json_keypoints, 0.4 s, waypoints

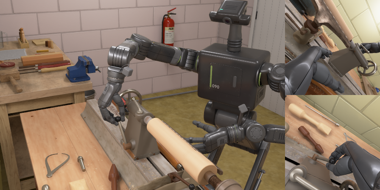R 642 -152 1048, -28 29 -92, 82 -42 -38, 8, tips 20 37 124, 20 62 126, 4 57 124, -12 54 122, -28 56 109. L 504 55 1007, 5 -100 -6, -97 -6 22, 96, tips 15 12 123, 21 -106 124, 4 -106 125, -13 -107 122, -28 -104 102. Camera 1369 523 1548, -73 -57 -38, -62 79 0
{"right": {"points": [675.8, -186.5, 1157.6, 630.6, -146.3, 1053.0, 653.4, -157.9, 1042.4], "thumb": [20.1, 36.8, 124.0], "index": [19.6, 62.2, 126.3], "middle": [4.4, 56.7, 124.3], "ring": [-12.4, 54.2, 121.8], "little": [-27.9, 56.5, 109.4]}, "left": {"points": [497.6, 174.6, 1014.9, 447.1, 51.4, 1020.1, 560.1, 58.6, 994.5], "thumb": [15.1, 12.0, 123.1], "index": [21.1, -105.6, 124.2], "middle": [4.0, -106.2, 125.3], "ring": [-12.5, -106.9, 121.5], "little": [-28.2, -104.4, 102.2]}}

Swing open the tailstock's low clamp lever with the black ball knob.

{"right": {"points": [677.1, -186.9, 1163.4, 632.5, -145.5, 1059.0, 656.4, -157.3, 1048.1], "thumb": [20.2, 35.8, 124.1], "index": [19.5, 63.5, 126.4], "middle": [4.6, 58.1, 124.5], "ring": [-12.4, 55.7, 121.8], "little": [-27.8, 57.1, 109.4]}, "left": {"points": [497.6, 175.1, 1014.7, 447.2, 51.9, 1019.9, 560.1, 59.2, 994.4]}}
